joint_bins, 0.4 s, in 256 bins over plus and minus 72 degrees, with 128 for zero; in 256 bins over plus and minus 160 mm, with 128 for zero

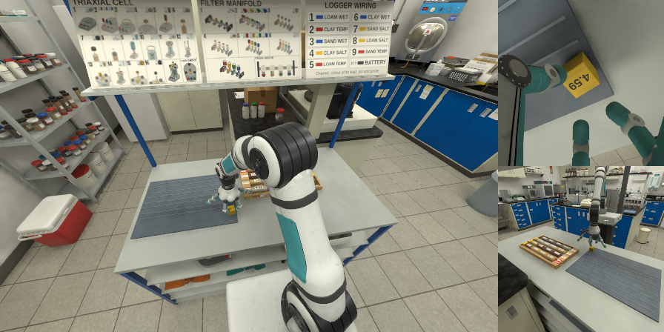R joints -20 27 111 0 41 -167, 523 172 943, 0 0 -100, -99 -12 0, 53, tips 0 -35 146, 112 -37 129, 20 28 147, -20 28 147, -113 -37 129. Torso joints 711. Base. Camera 24 172 1663, 72 -14 -68, -18 -98 0

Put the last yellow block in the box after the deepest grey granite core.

128 134 128 128 122 128 81 128 129 128 128 128 128 128 127 128 128 127 128 128 128 128 128 128 128 128
